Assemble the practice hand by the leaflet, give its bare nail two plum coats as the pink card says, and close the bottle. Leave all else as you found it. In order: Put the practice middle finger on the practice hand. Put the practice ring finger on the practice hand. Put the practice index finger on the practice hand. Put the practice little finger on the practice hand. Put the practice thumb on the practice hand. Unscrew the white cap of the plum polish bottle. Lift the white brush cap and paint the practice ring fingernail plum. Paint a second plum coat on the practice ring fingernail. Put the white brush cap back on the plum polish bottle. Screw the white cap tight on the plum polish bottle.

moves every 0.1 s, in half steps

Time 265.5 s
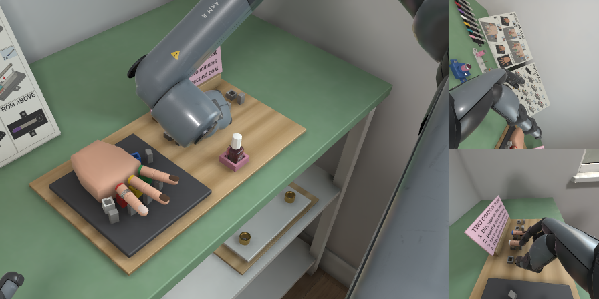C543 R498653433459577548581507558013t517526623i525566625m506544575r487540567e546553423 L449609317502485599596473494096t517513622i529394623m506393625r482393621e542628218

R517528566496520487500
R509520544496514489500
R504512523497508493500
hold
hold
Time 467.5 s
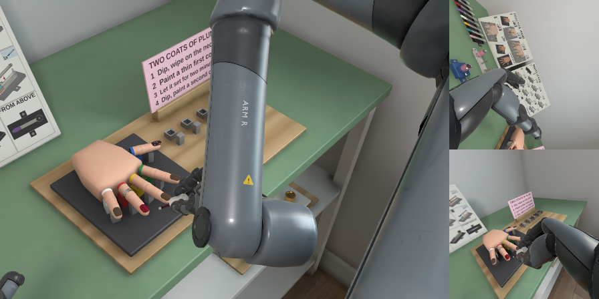C543 R498648380431569522529498596008t517534623i524558625m506559625r486543556e521561407 L449609317502485599596473494096t517513622i529394623m506393625r482393621e542628218

R500500500
hold
hold
hold
hold
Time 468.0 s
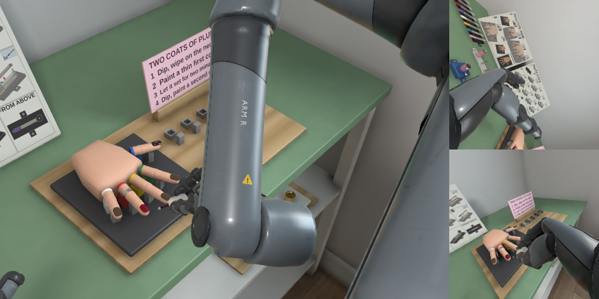C543 R498648380432570522529498596008t517534623i524558625m506559625r486543556e521560407 L449609317502485599596473494096t517513622i529394623m506393625r482393621e542628218

hold
hold
R491502505e497492495
R480506509e491482490
R476506510500498500500e488480484
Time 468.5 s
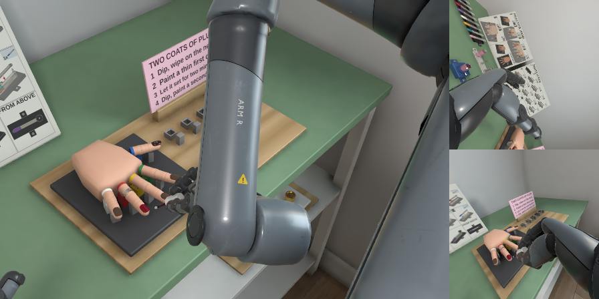C543 R496649381431569522529498596008t517534623i524558625m506559625r486543556e520559406 L449609317502485599596473494096t517513622i529394623m506393625r482393621e542628218

R476506510e493484491
R476506510
R480506511
R489506506
R498508502
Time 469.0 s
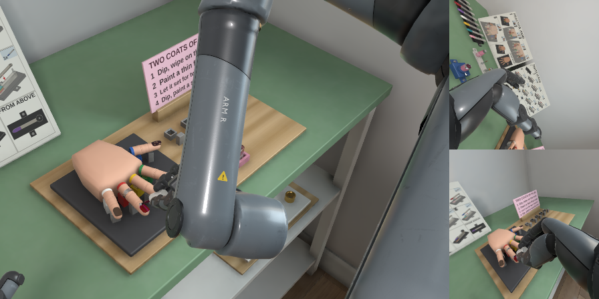C543 R490650383431569521528498596008t517534623i524558625m506559625r486543556e519557405 L449609317502485599596473494096t517513622i529394623m506393625r482393621e542628218

R502506500
R502502500
R502500498
hold
R503500496
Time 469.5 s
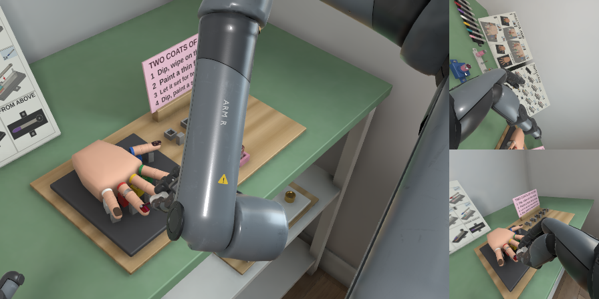C543 R490651383431569521528498596008t517534623i524558625m506559625r486543556e519557405 L449609317502485599596473494096t517513622i529394623m506393625r482393621e542628218

R505500495
R507500493
R507500493
R507500493
R507500493
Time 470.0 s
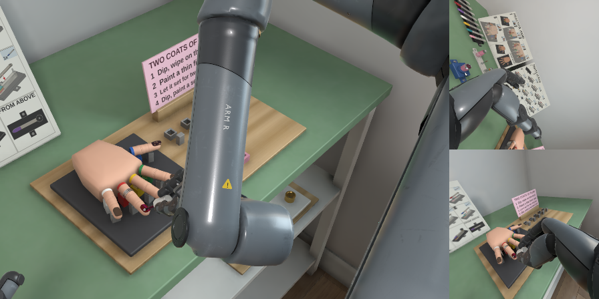C543 R492651381431569521528498596008t517534623i524558625m506559625r486543556e518559404 L449609317502485599596473494096t517513622i529394623m506393625r482393621e542628218

hold
R500498498
R498494498
R498492498
R495494503
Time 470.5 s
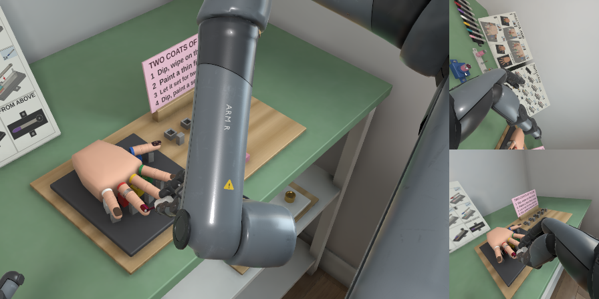C543 R492650380431570521528498596008t517534623i524558625m506559625r486543556e518558404 L449609317502485599596473494096t517513622i529394623m506393625r482393621e542628218

R492498511
R491500517
R493500515
R496504510
R500506502
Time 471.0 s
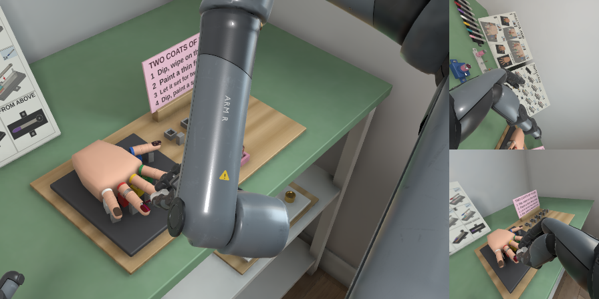C543 R490650383431569521528498596008t517534623i524558625m506559625r486543556e519557405 L449609317502485599596473494096t517513622i529394623m506393625r482393621e542628218

R500506498
hold
hold
R502500498
R505500497
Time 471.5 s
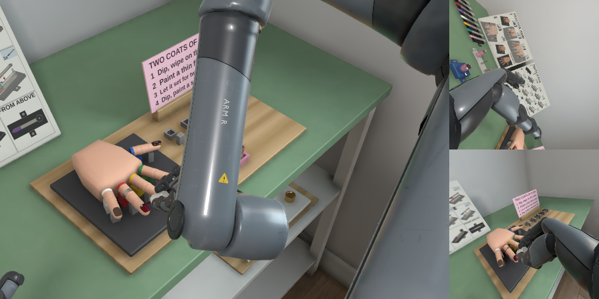C543 R491651383431569521528498596008t517534623i524558625m506559625r486543556e519557405 L449609317502485599596473494096t517513622i529394623m506393625r482393621e542628218

R507500493
R507500493
R507500493
R505500493
R505500493
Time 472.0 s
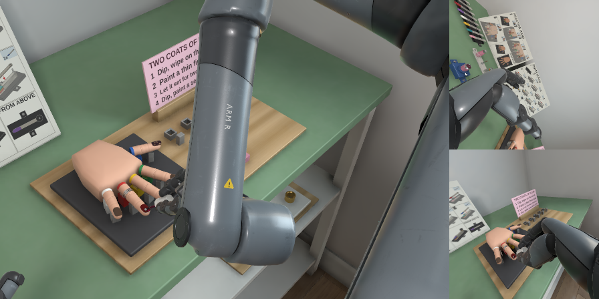C543 R492651381431569521528498596008t517534623i524558625m506559625r486543556e518559404 L449609317502485599596473494096t517513622i529394623m506393625r482393621e542628218

R505500495
R502498498
R500494500
R502490498
R511490498e498488498
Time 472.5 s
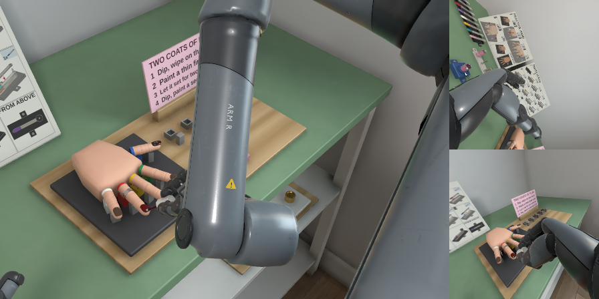C543 R493650381431570521528499596008t517534623i524558625m506559625r486543556e518558404 L449609317502485599596473494096t517513622i529394623m506393625r482393621e542628218

R516490499e494488489
R519492497e492486488
R519492497e492486488
R512496498
hold
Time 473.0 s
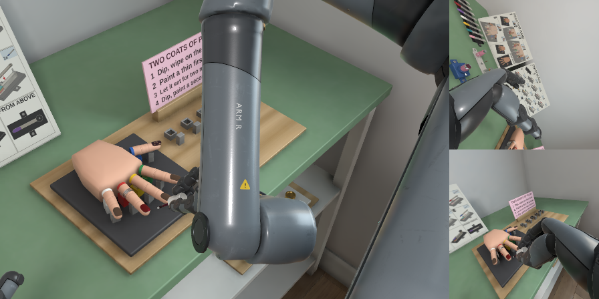C543 R497648380431569521528499596008t517534623i524558625m506559625r486543556e516555402 L449609317502485599596473494096t517513622i529394623m506393625r482393621e542628218

hold
hold
hold
hold
hold
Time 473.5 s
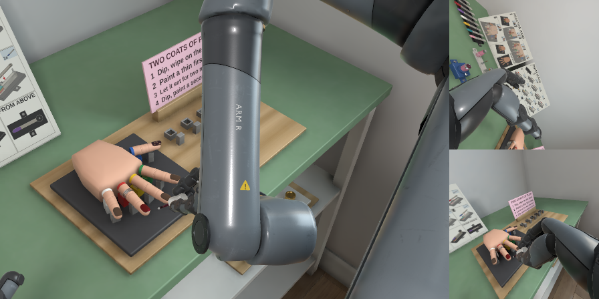C543 R497648380431570521528499596008t517534623i524558625m506559625r486543556e516555402 L449609317502485599596473494096t517513622i529394623m506393625r482393621e542628218

hold
hold
R495502505
R486504512
R481506515
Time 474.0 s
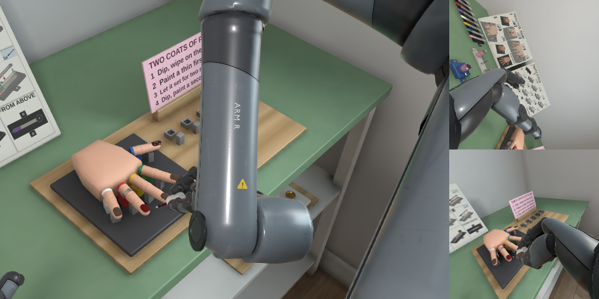C543 R497648381431570521528498596008t517534623i524558625m506559625r486543556e517555402 L449609317502485599596473494096t517513622i529394623m506393625r482393621e542628218

R481506515
R484506513
R484506512500500498500
R491506505
R496506499
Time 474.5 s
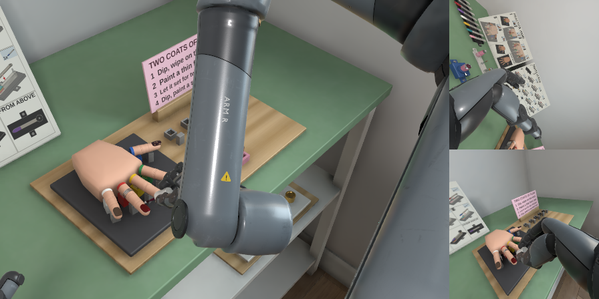C543 R492650384432570521528498596008t517534623i524558625m506559625r486543556e518554403 L449609317502485599596473494096t517513622i529394623m506393625r482393621e542628218

R498506498
hold
hold
R502500498
R505500497
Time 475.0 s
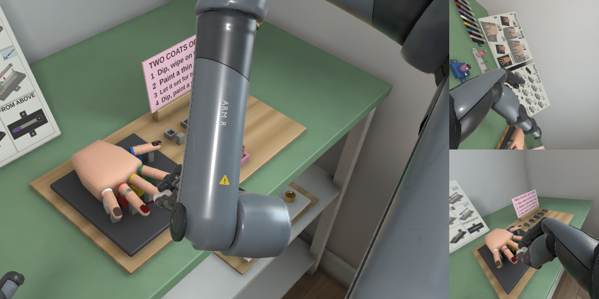C543 R492651384432570521528498596008t517534623i524558625m506559625r486543556e517555402 L449609317502485599596473494096t517513622i529394623m506393625r482393621e542628218

R505500495
R505500493
R507500493
R507500493
R505500495
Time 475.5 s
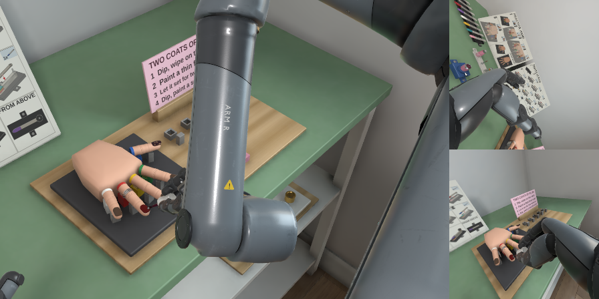C543 R493651382432570521528498596008t517534623i524558625m506559625r486543556e517556402 L449609317502485599596473494096t517513622i529394623m506393625r482393621e542628218

R503500496
R502498498
R502494500
R502490502
R497494506
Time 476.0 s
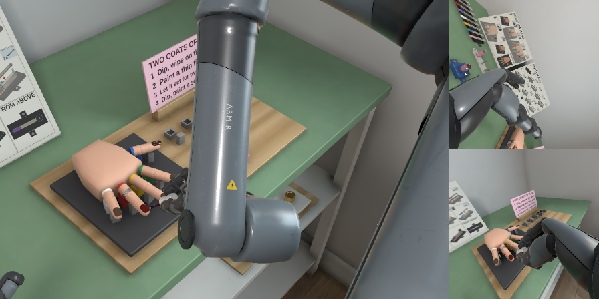C543 R494650382432570521528498596008t517534623i524558625m506559625r486543556e517555402 L449609317502485599596473494096t517513622i529394623m506393625r482393621e542628218

R490498509
R486500510
R487500508
R491504505
R496506501
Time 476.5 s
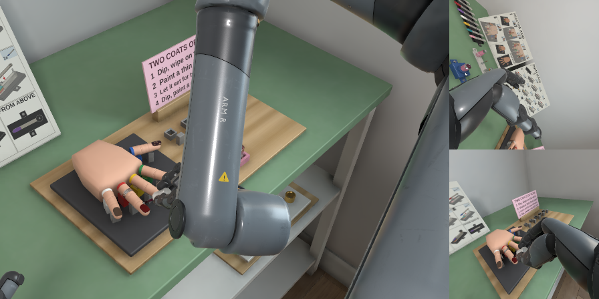C543 R491650384432570521528498596008t517534623i524558625m506559625r486543556e518554403 L449609317502485599596473494096t517513622i529394623m506393625r482393621e542628218

R500506498
hold
hold
R502500498
R505500497
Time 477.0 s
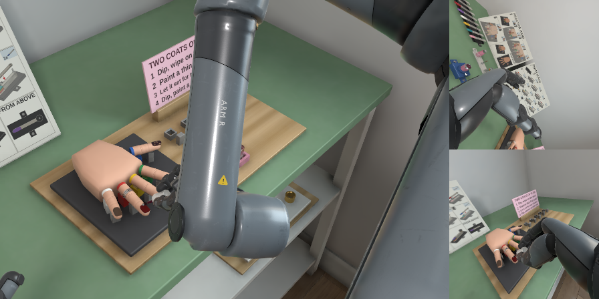C543 R491651384432570521528498596008t517534623i524558625m506559625r486543556e517555402 L449609317502485599596473494096t517513622i529394623m506393625r482393621e542628218

R505500493
R507500493
R507500493
R507500493
R505500493
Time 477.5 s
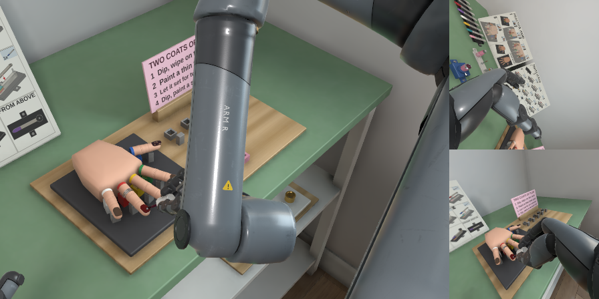C543 R493651382432570521528498596008t517534623i524558625m506559625r486543556e516556402 L449609317502485599596473494096t517513622i529394623m506393625r482393621e542628218

R503500494
R502498498
R502494500
R502490500
R509490497
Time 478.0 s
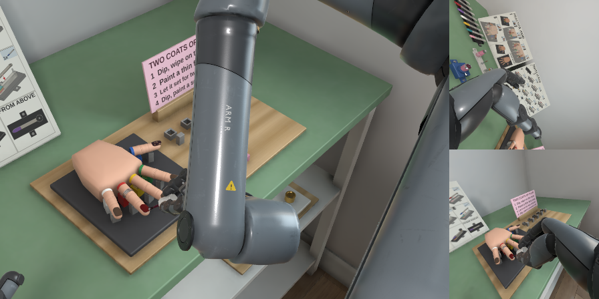C543 R494650381432570521528498596008t517534623i524558625m506559625r486543556e516555402 L449609317502485599596473494096t517513622i529394623m506393625r482393621e542628218

R515490496
R519492495
R519492495
hold
hold
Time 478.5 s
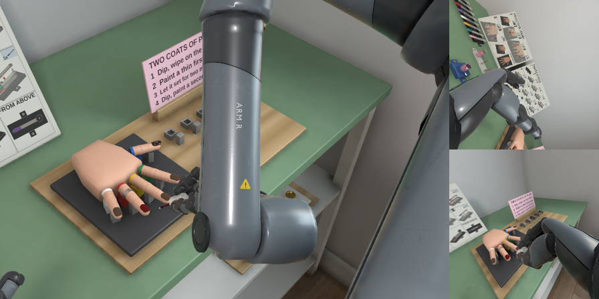C543 R498648380432570521528498596008t517534623i524558625m506559625r486543556e517555402 L449609317502485599596473494096t517513622i529394623m506393625r482393621e542628218

Rt503515495
hold
hold
Rt502514496i500493498m500493497
hold
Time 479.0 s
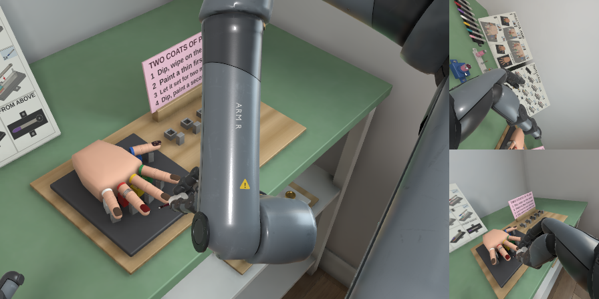C543 R498648380432570521528498596008t518534624i524558625m506559625r486543556e517555402 L449609317502485599596473494096t517513622i529394623m506393625r482393621e542628218

hold
hold
hold
hold
R509494510500498498500
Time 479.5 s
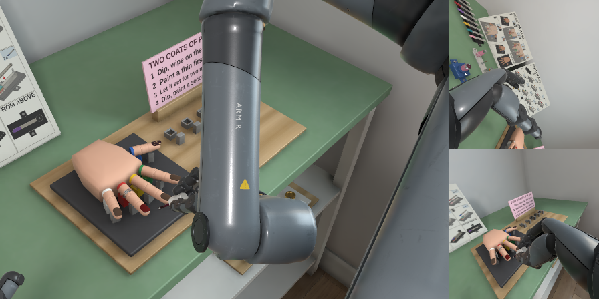C543 R498648380432570521528498596008t518534624i524558625m506559625r486543556e517555402 L449609317502485599596473494096t517513622i529394623m506393625r482393621e542628218

R517486521499496494500
R523482534500492490500
R527482547501490484500
R526486553500488478500i500492497
R523490555499486471500t502516495i500491497m500492497
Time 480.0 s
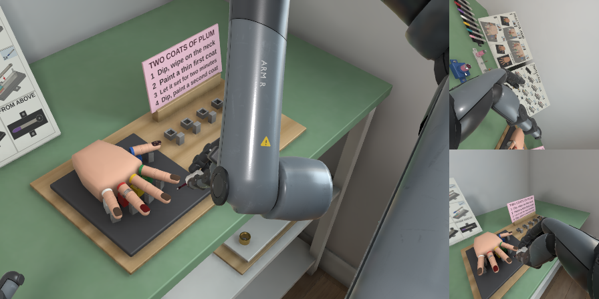C543 R504644390440578516520495598008t518534624i524558625m506559625r486543556e527541408 L449609317502485599596473494096t517513622i529394623m506393625r482393621e542628218

R521490554501484472500t502518494i500490496m500491496
R519492554501482472500t502520493i499490496
R519492554499484471500m500490495
R519492554499484471500e593462524
R520494552501484472500e642504558
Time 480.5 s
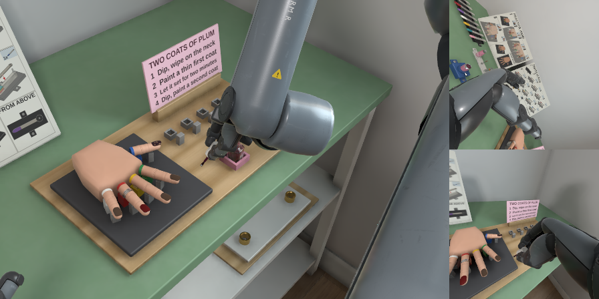C543 R510643405461592507501493600007t517534624i524557625m506558625r486543556e547525412 L449609317502485599596473494096t517513622i529394623m506393625r482393621e542628218

R519496554501482472500e668534560
R521496554499482471500e656542536
R519494554499482471500e635542516
R518494552501482472500e609540504
R516496547500484474500e579536499
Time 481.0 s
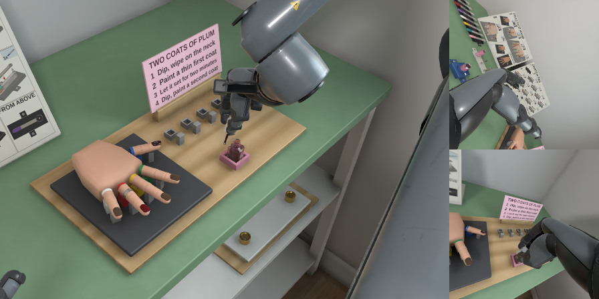C543 R516641420486599503483495598007t517534624i524557625m506558625r486543556e586536421 L449609317502485599596473494096t517513622i529394623m506393625r482393621e542628218

R514504541501486480500e553530499
R513512531500490488500e529522499
R511516520501496494500e512514502
R508516513501498496500e502508502
R503510507
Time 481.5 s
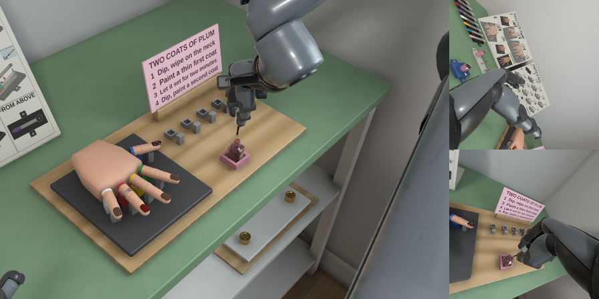C543 R520644428497600503475497597007t517534624i524557625m506558625r486543556e594541422 L449609317502485599596473494096t517513622i529394623m506393625r482393621e542628218

hold
hold
hold
hold
hold
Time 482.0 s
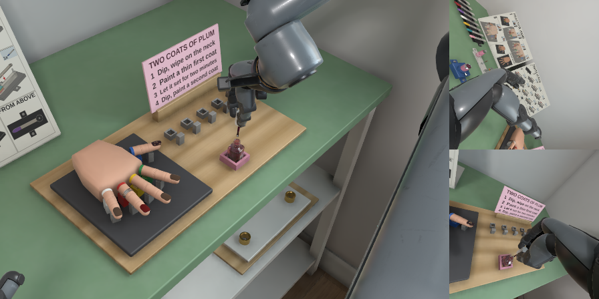C543 R520645428497600503475497597007t517534624i524557625m506558625r486543556e593541422 L449609317502485599596473494096t517513622i529394623m506393625r482393621e542628218

hold
hold
hold
hold
R500504500
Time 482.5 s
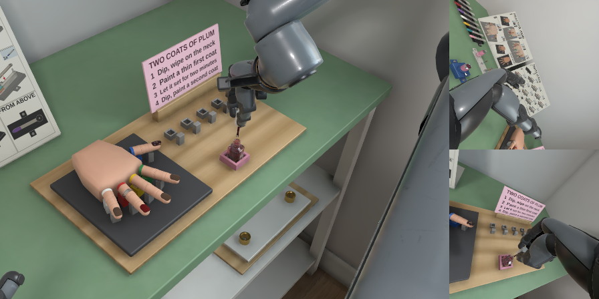C543 R520645428497600503475497597007t517534624i524557625m506558625r486543556e593541422 L449609317502485599596473494096t517513622i529394623m506393625r482393621e542628218

R500510500
R500512498
R500510498e487504504
R500510500e491506505
R500510502e489504502
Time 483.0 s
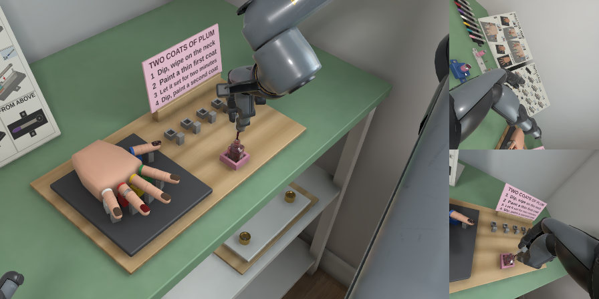C543 R520647427497600503475497597007t517534624i524557625m506558625r486543556e590541423 L449609317502485599596473494096t517513622i529394623m506393625r482393621e542627218

R500510502e488504502
R500510500e489504502
R500512500e489504504
R500512500e489506504
R500510500e489504502
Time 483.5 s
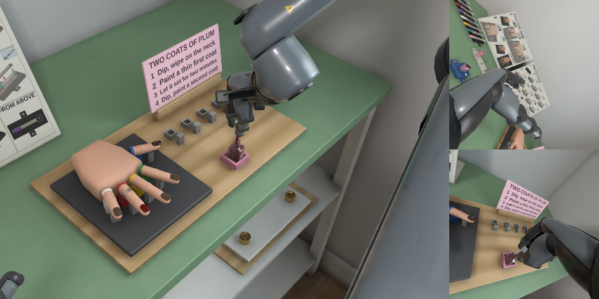C543 R520651428497600503475497597007t517534624i524557625m506558625r486543556e587542424 L449609317502485599596473494096t517513622i529394623m506393625r482393621e542627218

R500510500e489506502
R500510500e491506503
R500512498e489504504
R500510500e489506502
R500510500e491506503
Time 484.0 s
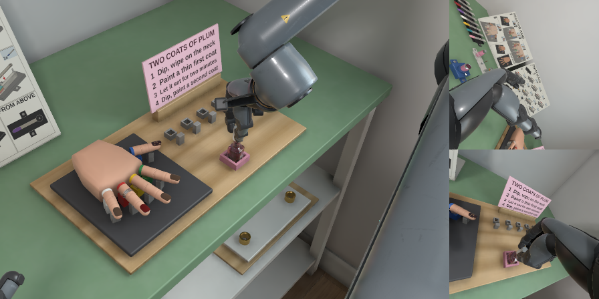C543 R520654428497600503475497597007t517534624i524557625m506558625r486543556e585543424 L449609317502485599596473494096t517513622i529394623m506393625r482393621e542628218

R500512500e491508503
R500512500e491508503
R500510500e491508503
R500500500e500498500
hold
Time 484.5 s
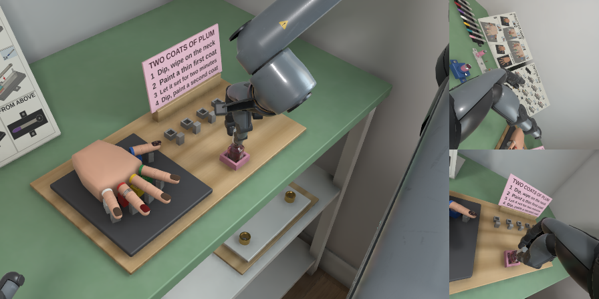C543 R520655428497600503475497597007t517534624i524557625m506558625r486543556e584544425 L449609317502485599596473494096t517513622i529394623m506393625r482393621e542628218

R500500500
hold
hold
hold
hold
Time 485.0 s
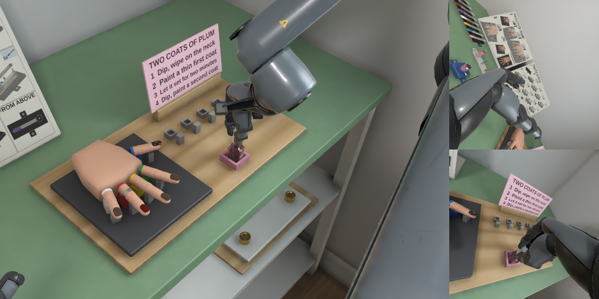C543 R520656428497600503475497597007t517534624i524557625m506558625r486543556e584544425 L449609317502485599596473494096t517513622i529394623m506393625r482393621e542628218

R500500500500506500500
R502502502500522500500t502515495i500493497m500493497e483508505
R502502502500532498500t502513496i500493498e476516508
R498500502500536498500t502515495e474518508
R494500501500536500500t502517494i500491497m500492496
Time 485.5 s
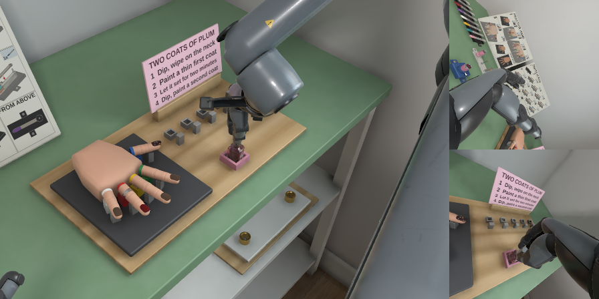C543 R520656428498600503496497600008t517534624i524558625m506559625r486543556e579547426 L449609317502485599596473494096t517513622i529394623m506393625r482393621e542628218

R496500497500536500500t502519493i500490496m500491496
R499498496500536500500i499489496
R501500496500536500500t502519493
R503500496500524500500m500490496
R506500499500496498500
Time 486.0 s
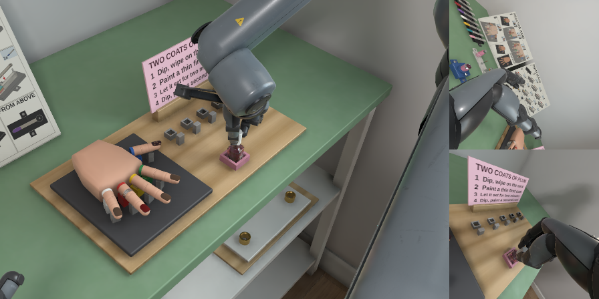C543 R519656427499600503527497596007t517534623i524558625m506559625r486543556e572549427 L449609317502485599596473494096t517513622i529394623m506393625r482393621e542628218

R506500501500472498500
R503500505500464500500
R501500506500464502500
R495500503500464502500
R494500499500464500500
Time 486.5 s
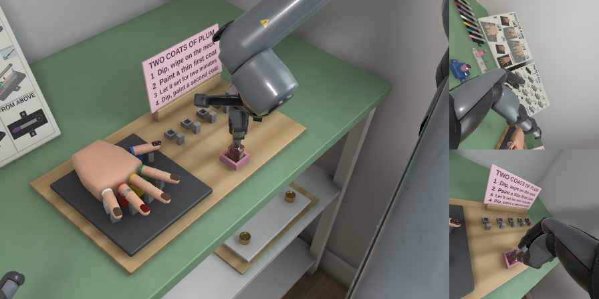C543 R520656428498600503496497600007t517534623i524558625m506559625r486543556e580547426 L449609317502485599596473494096t517513622i529394623m506393625r482393621e542628218

R499500496500464500500
R503500494500470500500
R503504496500484500500e525508498
R500506500
R500508502
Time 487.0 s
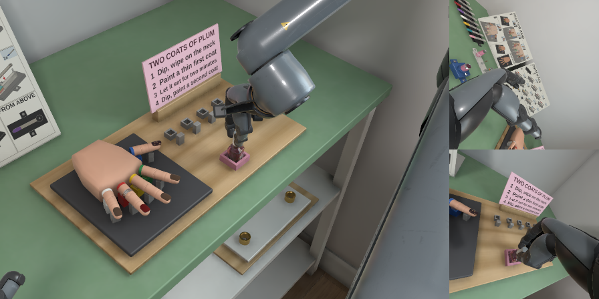C543 R520657427498600503476497597007t517534623i524558625m506559625r486543556e587548426 L449609317502485599596473494096t517513622i529394623m506393625r482393621e542628218

R500506500500500502500
hold
hold
R500502500
hold
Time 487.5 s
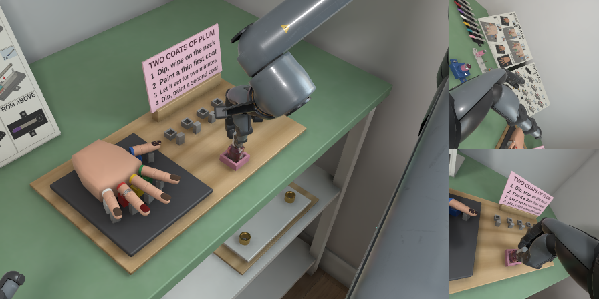C543 R520657428497600503476496597007t517534623i524558625m506559625r486543556e587548426 L449609317502485599596473494096t517513622i529394623m506393625r482393621e542628218

hold
R500500500496514499500
R500500502492528497500
R498502502494546497500
R500502502498564500500
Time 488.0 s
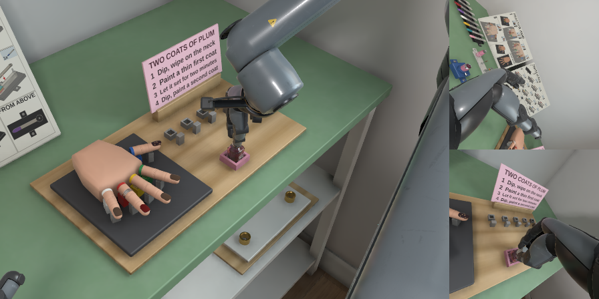C543 R520657428499600500496500600007t517534623i524558625m506559625r486543556e582549427 L449609317502485599596473494096t517513622i529394623m506393625r482393621e542628218

R500502502500584500500
R499504504498598498500
R499504504498602498500e440522504
R500504502500604500500
R500504502500604500500
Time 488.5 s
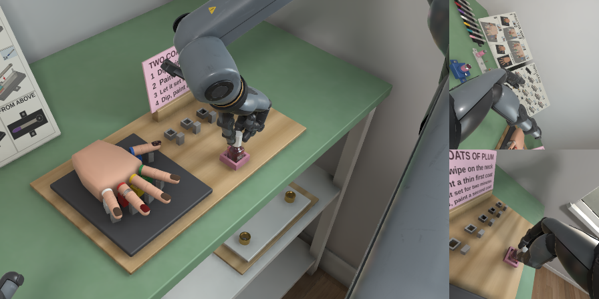C543 R520658429498600500576501565007t517534623i524557625m506559625r486543556e566555428 L449609317502485599596473494096t517513622i529394623m506393625r482393621e542627218

R502504502498604500500
R502504502498604500500
R502504500498604500500e498524502
R502506500498604500500
R502506500498606500500
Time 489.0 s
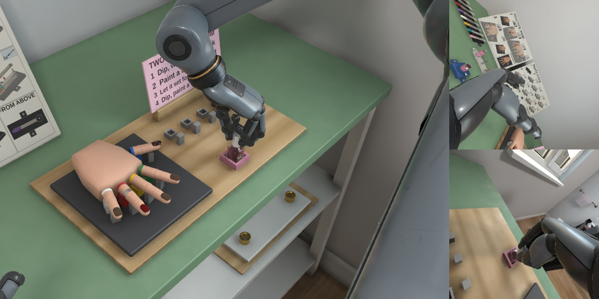C543 R520658429499600500596501472007t517534623i524557625m506559625r486543556e565562429 L449609317502485599596473494096t517513622i529394623m506393625r482393621e542628218

R502506500500604500500
R502506498500604500500
R502508498500604502500e553502501
R502508498500604502500e559492498
R503508496498606500500
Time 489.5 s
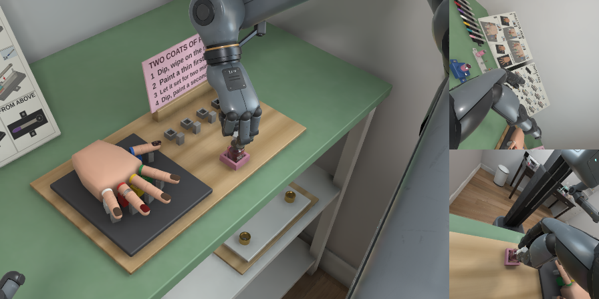C543 R521658429499600500539501408007t517534623i524557625m506558625r486543556e578563429 L449609317502485599596473494096t517513622i529394623m506393625r482393621e542628218

R501508496498602500500
R500508498500588502500
R500508498500570502500
R500510498498550500500
R500510498498530500500
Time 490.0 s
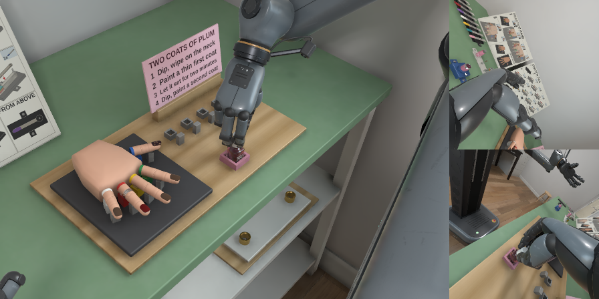C543 R521658428499600500457499410007t517533624i524556624m506558625r486543556e592559426 L449609317502485599596473494096t517513622i529394623m506393625r482393621e542628218

hold
R500508500500504500500
hold
hold
Rt504520493i500492497
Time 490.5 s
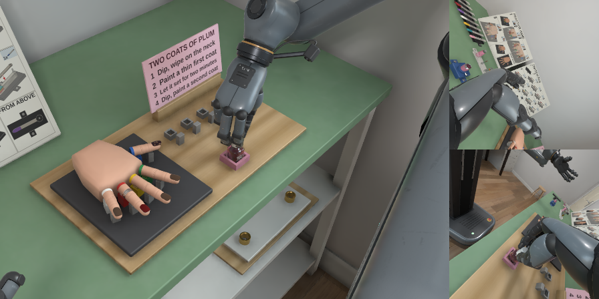C543 R521658428499600499451499413007t517533624i524556624m506558625r486543556e594559426 L449609317502485599596473494096t517513622i529394623m506393625r482393621e542628218

hold
hold
hold
hold
hold
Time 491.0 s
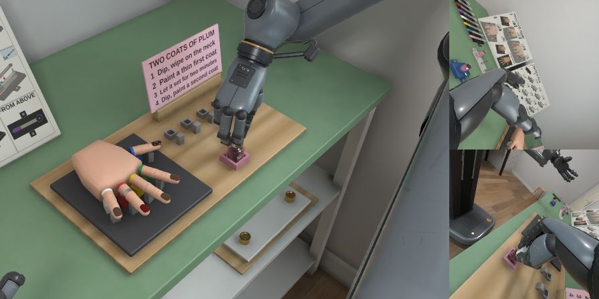C543 R521658428499600499451499413007t517534624i524557625m506558625r486543556e594559426 L449609317502485599596473494096t517513622i529394623m506393625r482393621e542628218

hold
hold
hold
hold
hold
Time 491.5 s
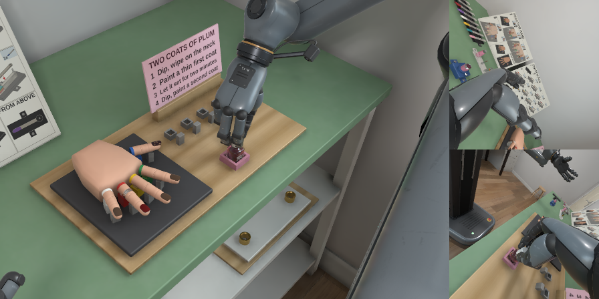C543 R521658428499600499451499413007t517534624i524557625m506558625r486543556e594559426 L449609317502485599596473494096t517513622i529394623m506393625r482393621e542628218

hold
hold
hold
hold
hold
